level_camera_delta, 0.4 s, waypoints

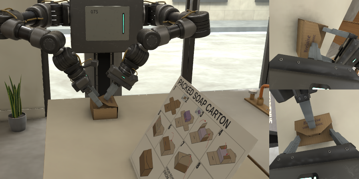R -140 487 1306, 57 81 12, 22 0 -98, 101. L -101 479 1314, -57 82 -12, -80 -58 -18, 0. Base. Camera 550, 1 32 95, 100 -2 0

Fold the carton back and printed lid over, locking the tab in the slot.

R499506500500500501500 L499505499500500500500 B500500500
